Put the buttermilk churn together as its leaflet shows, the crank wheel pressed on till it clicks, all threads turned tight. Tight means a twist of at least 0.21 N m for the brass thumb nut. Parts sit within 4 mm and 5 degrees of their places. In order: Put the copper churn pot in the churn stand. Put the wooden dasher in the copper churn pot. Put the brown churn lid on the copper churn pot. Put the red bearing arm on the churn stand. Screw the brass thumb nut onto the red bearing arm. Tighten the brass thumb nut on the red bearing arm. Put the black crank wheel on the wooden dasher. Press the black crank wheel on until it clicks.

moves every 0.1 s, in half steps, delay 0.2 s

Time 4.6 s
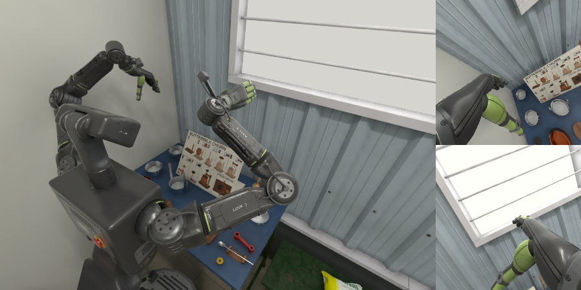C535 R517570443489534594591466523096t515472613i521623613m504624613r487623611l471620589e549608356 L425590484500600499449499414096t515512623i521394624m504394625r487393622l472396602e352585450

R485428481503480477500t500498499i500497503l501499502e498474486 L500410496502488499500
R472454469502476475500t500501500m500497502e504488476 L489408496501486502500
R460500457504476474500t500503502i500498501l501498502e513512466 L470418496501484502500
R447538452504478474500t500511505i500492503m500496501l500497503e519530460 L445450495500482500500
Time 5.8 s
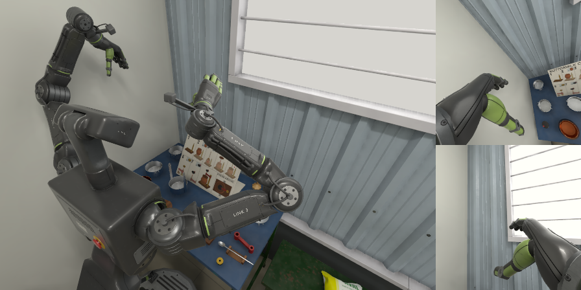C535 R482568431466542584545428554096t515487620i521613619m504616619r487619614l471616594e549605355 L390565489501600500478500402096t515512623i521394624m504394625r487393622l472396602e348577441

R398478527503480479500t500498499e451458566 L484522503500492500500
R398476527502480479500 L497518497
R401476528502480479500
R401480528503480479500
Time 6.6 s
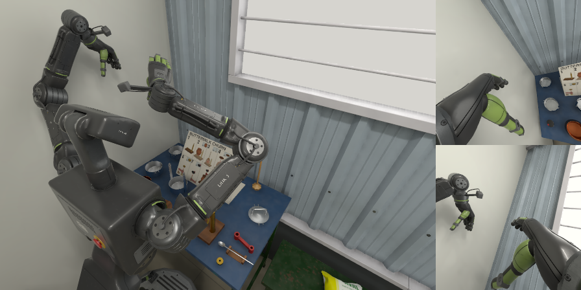C535 R437562444458554573500419559096t515476616i521618617m504618618r487619614l471616594e525588381 L384569492501600499485500401096t515512623i521394624m504394625r487393622l472396602e345580442

R409536527504476474500e446498540
R422548523504474474500e457506535
R441554516504474474500
R457562511504476474500
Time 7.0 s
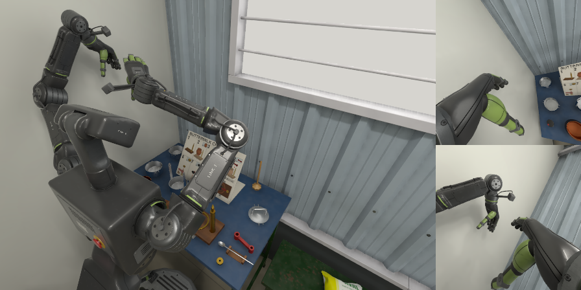C535 R416568451456561566473421556096t515476616i521618617m504618618r487619614l471616594e514587389 L384568492501600499485500401096t515512623i521394624m504394625r487393622l472396602e345580442

R464570508502476475500
R470580507502476475500
R477588506502476475500
R486592502502478475500e499520512
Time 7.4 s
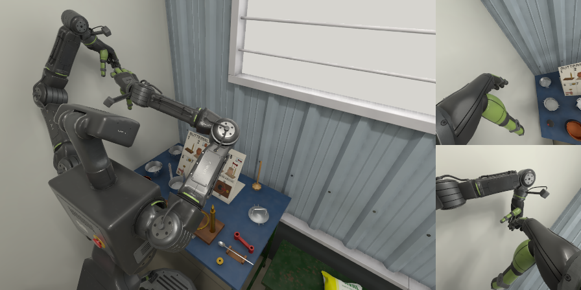C535 R406583454457569559449428547096t515476616i521618617m504618618r487619614l471616594e511591393 L384568492501600499485500401096t515512623i521394624m504394625r487393622l472396602e345580442

R493594499503480477500e502520508
R497594497502480479500e504524509
R498596496502482479500e502526510
R499596498502482481500e499524512
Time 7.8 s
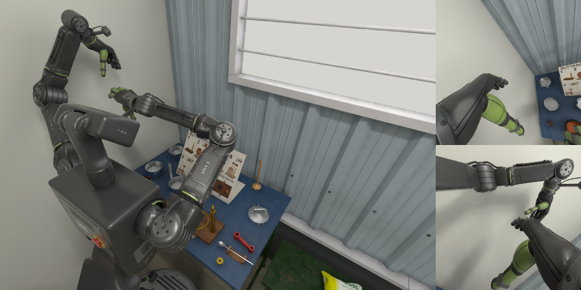C535 R403605455462576553429439536096t515476616i521618617m504618618r487619614l471616594e511596395 L384569492501600499485500401096t515512623i521394624m504394625r487393622l472396602e345580442

R499598498501482482500
R499596498500482480500
R498596496502482479500
R499594498502484481500
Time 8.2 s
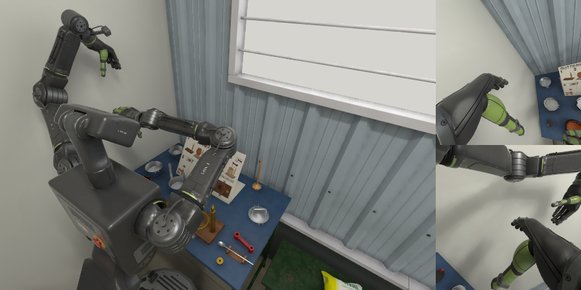C535 R403627455466580549417450525096t515476616i521618617m504618618r487619614l471616594e511601398 L384568492501600499485500401096t515512623i521394624m504394625r487393622l472396602e345580442

R501596497502484481500e487546519
R500598496502482479500e489574523
R501598497502482479500e486584522
R499596498502482479500e482586517
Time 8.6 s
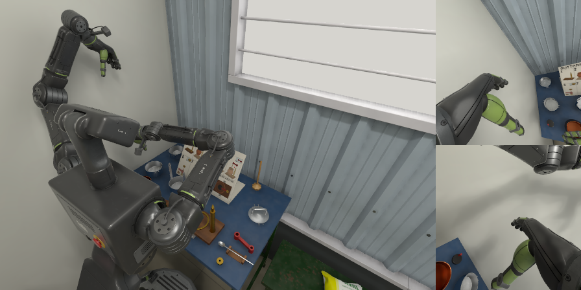C535 R403648455472584546408463512096t515476616i521618617m504618618r487619614l471616594e509612401 L384569492501600499485500401096t515512623i521394624m504394625r487393622l472396602e345580442

R499596498502482479500e480592514 Le497498497
R500596496502482479500e479588507
R498594496502482481500e475576503
R501600497502482479500e470578501
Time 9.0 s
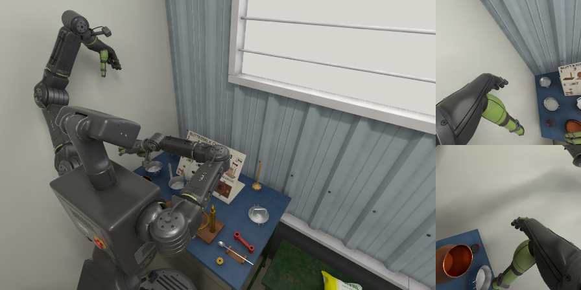C535 R403670455479588543403477499096t515476616i521618617m504618618r487619614l471616594e505630404 L384568492501600499485500401096t515512623i521394624m504394625r487393622l472396602e344579441

R499596498502482479500e466574498
R498588496502484481500e464570494
R500576496502486486500e467564491
R501560497501490488500
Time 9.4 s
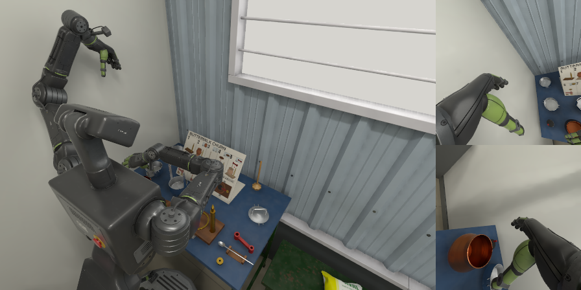C535 R403692455486590541401492485096t515476616i521618617m504618618r487619614l471616594e498647404 L384569492501600499485499401096t515512623i521394624m504394625r487393622l472396602e344580441

R501542497502492490500
R501522497
R501508497
R501500497500500500500
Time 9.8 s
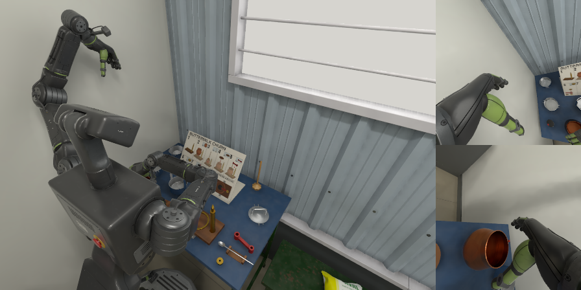C535 R403704455491591541403500478096t515476616i521618617m504618618r487619614l471616594e494653403 L384568492501600499485500401096t515512623i521394624m504394625r487393622l472396602e344580441

hold
hold
hold
R500496496
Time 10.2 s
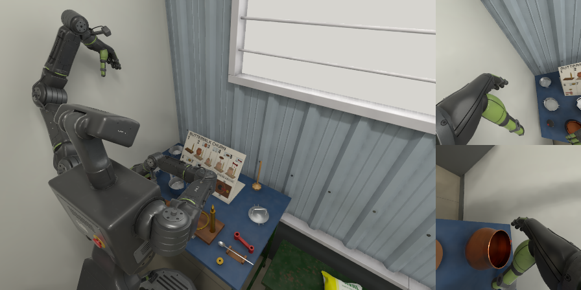C535 R403704455491591541403500478096t515476616i521618617m504618618r487619614l471616594e494653403 L384568492501600499485500401096t515512623i521394624m504394625r487393622l472396602e344580441

R499494494 L502494495
L501494493
hold
hold
hold
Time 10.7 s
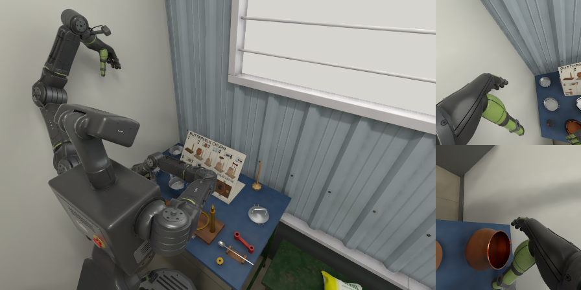C535 R403704454491591541403500478096t515476616i521618617m504618618r487619614l471616594e495653403 L384568492501600499485500401096t515512623i521394624m504394625r487393622l472396602e345580441

R503512497t500507505i500490507m500490507r500489507l501490508e493520494
R505528496502500499500t500512506i500488507m500488507r500488507l501489509e490538487
R503536497t500511506i500485507m500488506r500487506l500489508
R501536497t500515504i500483504m500487502r500488502l500489506
R500532496t500512502i500489500m500488500r500489501
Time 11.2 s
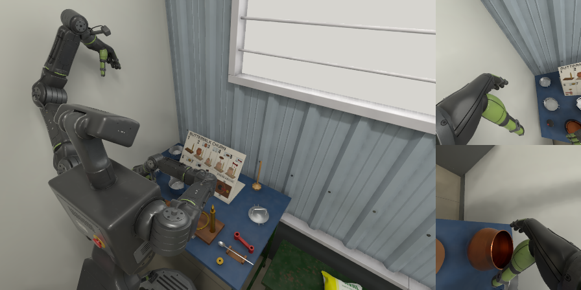C535 R404708454491590542403501478096t515484621i521607624m504608624r487609620l472606601e494658401 L384568492501600499485500401096t515512623i521394624m504394625r487393622l472396602e344579441

R503526497t500508501i500503499m500490500r500495500
R503516497t500494499i500503500m500501500r500495500l500497502
Rt501508502i500493502m500499501
Rt502524503i500483503m500494501
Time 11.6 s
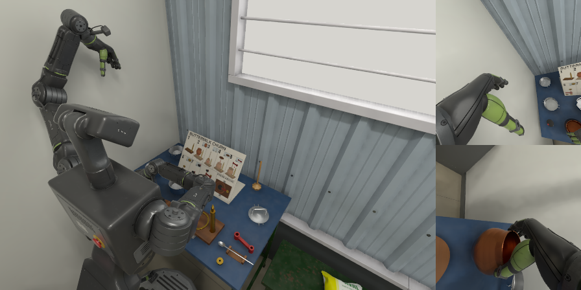C535 R403715454491590542403500478092t514492623i521601625m504598625r487598622l472597606e493661399 L384568492501600499485500401096t515512623i521394624m504394625r487393622l472396602e344580441

Rt502537502i500480502m500490500r500496500
hold
Rt501539502i500476500m501486499r501495501l501496502
hold
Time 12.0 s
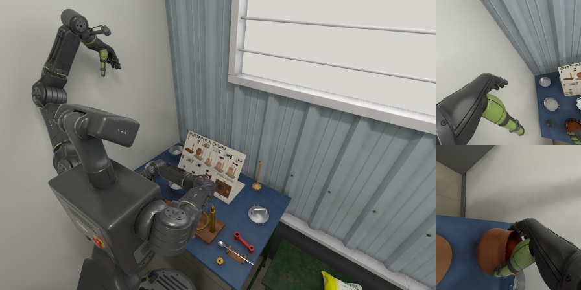C535 R404715454491590542403500478090t515493624i521598626m503599625r487597621l472595607e493661399 L384568492501600499485500401096t515512623i521394624m504394625r487393622l472396602e345580441

Ri499477500
Rt501538502r501496500
hold
hold
R501484497
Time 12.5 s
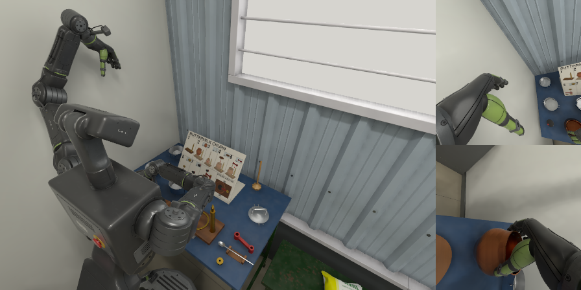C535 R404715454491590542403500478089t515493624i522597625m504598625r487597622l473590609e493661399 L384568492501600499485500401096t515512623i521394624m504394625r487393622l472396602e344580441

R502468495
R511458482500496500500r502494501
R523458463500490500500
R540460444502484499500
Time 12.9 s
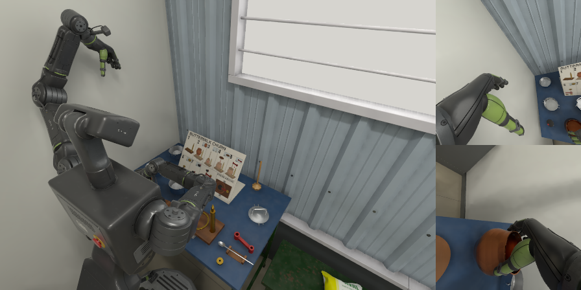C535 R405710453490591541403501476088t516494625i522596625m504598625r487597622l473590609e495659400 L384568492501600499485499401096t515512623i521394624m504394625r487393622l472396602e344580441

R553462427500480500500
R561466421500478500500
R565466422500476500500e575484468
R575470428500476500500e575482463
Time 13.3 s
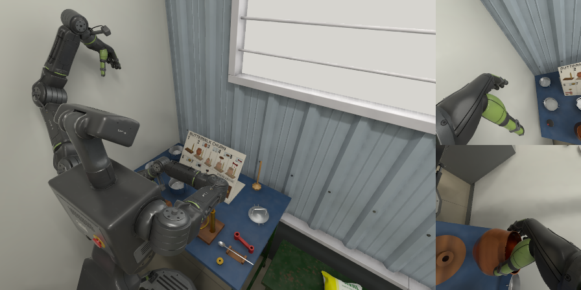C535 R415703439485590540407501463088t516494625i522596625m504598625r487597622l473590609e510657395 L384568492501600499485500401096t515512623i521394624m504394625r487393622l472396602e344579441

R583474437500476500500e574484455
R591478449500474500500t499537502r501495500e570486450
R598480459500472500500e564486447
R601486467500474500500e556488445
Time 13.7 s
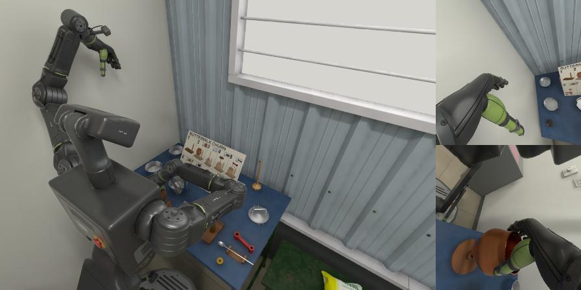C535 R432697426478590537415501447088t516494625i522596625m504598625r487598622l473590609e527653385 L384568492501600499485500401096t515512623i521394624m504394625r487393622l472396602e345580441

R604488472500476500500e553488443
R604490472499474498500e547486445
R605488474499474498500e540484449
R605488474500476500500e537482450
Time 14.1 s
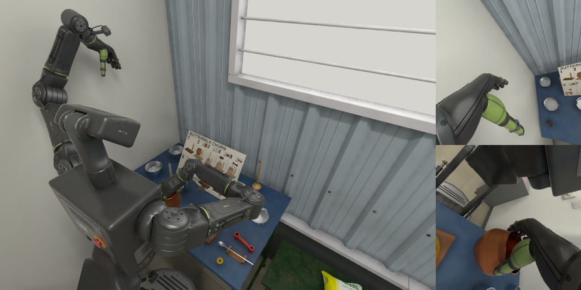C535 R454695419471590532427501431088t515494625i522596625m504598625r487598622l473590609e539651372 L384568492501600499485500401096t515512623i521394624m504394625r487393622l472396602e344580441

R603490475500478500500e531484453
R593492477500478500500t499536502i497479501m501486500r502494501e523484463
R579496481500478500500
R561508485499484498500
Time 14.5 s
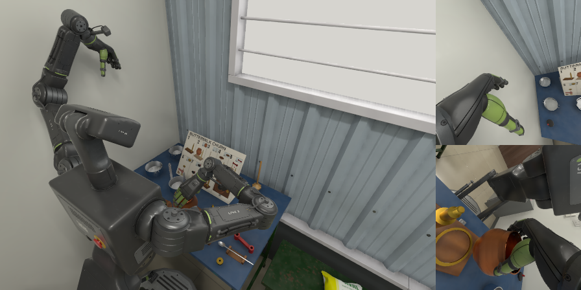C535 R476693414466590527441501420088t515494625i522596625m504598625r487598622l473590609e546647362 L384568492501600499485500401096t515512623i521394624m504394625r487393622l472396602e344580441

R543520489499492498500
R525534493
R513542494
R507540497
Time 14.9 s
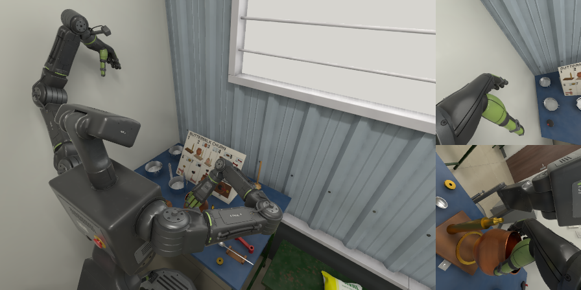C535 R486698412464590523447501415088t515495625i521596625m504598625r487598622l473590609e547648358 L384568492501600499485500401096t515512623i521394624m504394625r487393622l472396602e344580441

R503528497
R501512497
hold
hold
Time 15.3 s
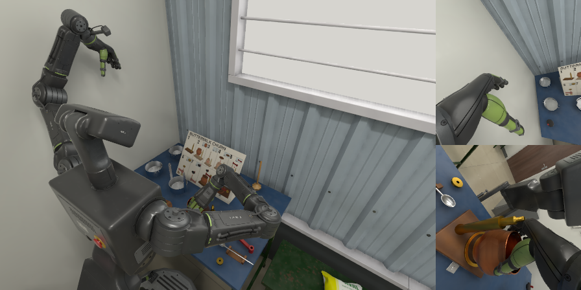C535 R486705411464590523447501415088t515495625i521596625m504598625r487598622l473590609e546651357 L384568492501600499485500401096t515512623i521394624m504394625r487393622l472396602e344580441

hold
R504502498499500503500
R505506497495500504500t498535502i498478501
R504510498
R501514497
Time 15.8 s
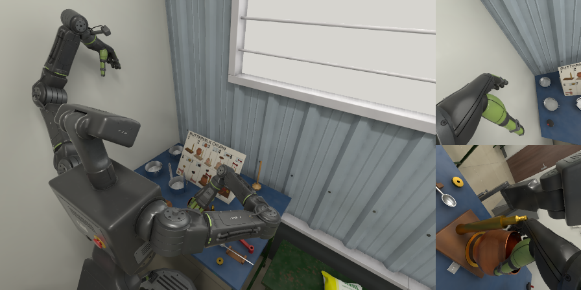C535 R487706411463590522447499415088t515495625i521596625m504598625r487598622l473590609e546652357 L384568492501600499485500401096t515512623i521394624m504394625r487393622l472396602e344580441

R501516497e499502503
R501512497
R501504497
hold
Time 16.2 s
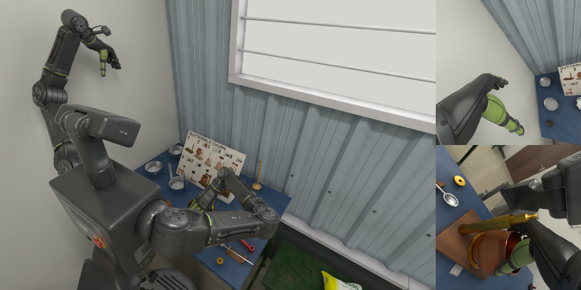C535 R487709412463590521447498415088t514494625i521596625m504598625r487598622l473590609e545653358 L384568492501600499485500401096t515512623i521394624m504394625r487393622l472396602e344580441

hold
hold
Rt500535502r503494500
R501500497
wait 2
R501500497500498500500t501526503i498484501m500489500r501495501
Rt500509502i499495501m500496500r500498500l500501500
Rt500499500i500501500m500501500r500501500
R500498496t500498499i500503500m501503500r500503500l500503499
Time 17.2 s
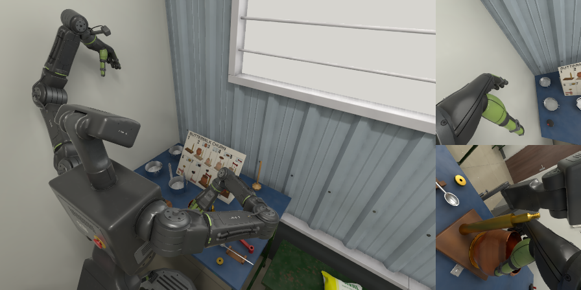C535 R487710412463590521448498415088t514494625i521596625m504598625r488599622l473590609e545653358 L384568492501600499485500401096t515512623i521394624m504394625r487393622l472396602e344580441

R500486496t500497499i500502501m501505500r501504500l500505498
R499472498t500486493i500519492m500515495r500516495l499522488
R499456498t497482490i500516493m500515494r500515494
R499446498t500490494i500510494m500510495
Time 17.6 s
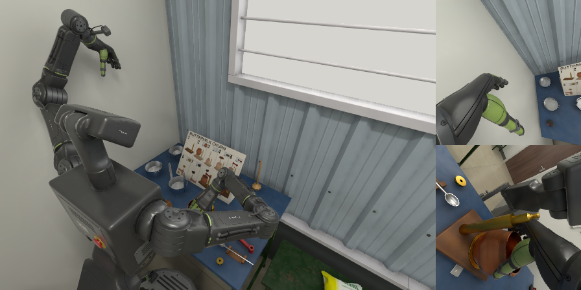C535 R487708411463590521448498415096t515490623i521601626m504603625r488603621l473594607e546652358 L384568492501600499485500401096t515512623i521394624m504394625r487393622l472396602e344580441

R501444497t502499499i500504497r500503498
R501448497i500504497
R501460497t503501501i500504497e505478502
R501474497t499500500i500504497
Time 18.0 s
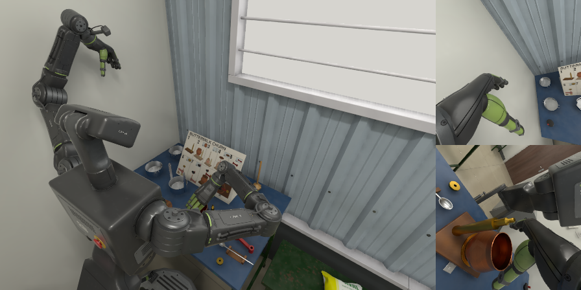C535 R487697411463590521448498415096t515478618i521611622m504616619r488616616l472611597e547648358 L384568492501600499485500401096t515512623i521394624m504394625r487393622l472396602e344580441

R499486498t499500500i501504497
R499494498i501504497
Ri500504497
Ri500504497
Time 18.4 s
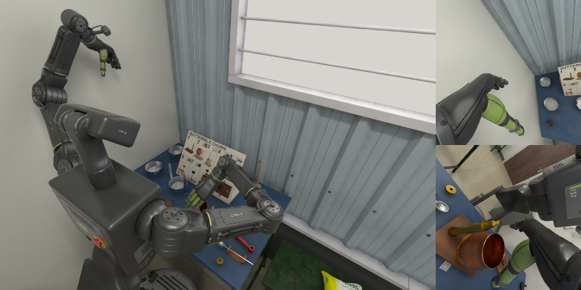C535 R487692411463590521448498415096t515478618i521612622m504616619r488616616l472611597e548645358 L384568492501600499485500401096t515512623i521394624m504394625r487393622l472396602e344580441

Ri500508495l499502498
Rt500501500i501505497m500499501r500498501
Rt500503502i502500500m501497502r499481503l500496503
Rt500507504i502494503m501494504r500442492l503462509
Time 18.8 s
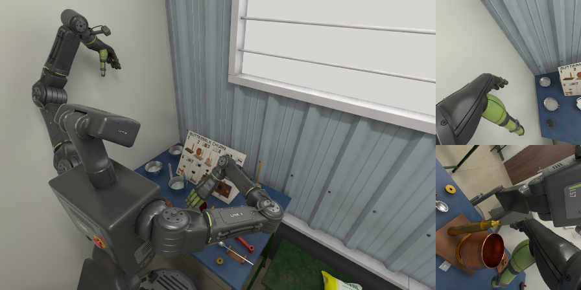C535 R487692412463590521448498415096t515479618i521614621m504616620r488616616l472611598e548645358 L384568492501600499485500401096t515512623i521394624m504394625r487393622l472396602e344580441

Rt500509505i502493503m502492505r502429462l506434490
Rt500506503r503451452l506438461
Rm501496502r502482465l503469454
Rl501494474
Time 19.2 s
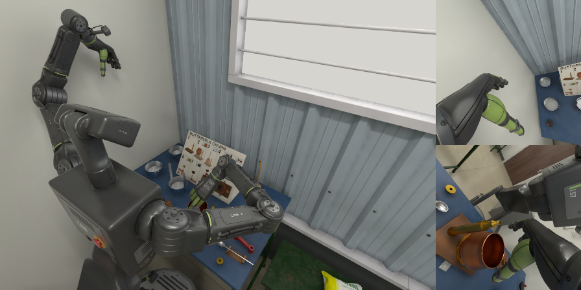C535 R487692412463590521448498415096t515487623i523606624m506608625r489542584l478544588e548645358 L384568492501600499485500401096t515512623i521394624m504394625r487393622l472396602e344580441

Rr500499493l501501491
R504498498500502500500t500506501i500492501m500494500r500500495
R512494503500510500500t500512502i500485501m500488500
R525488511497520499500t500514501i500486500m500488500l500500499
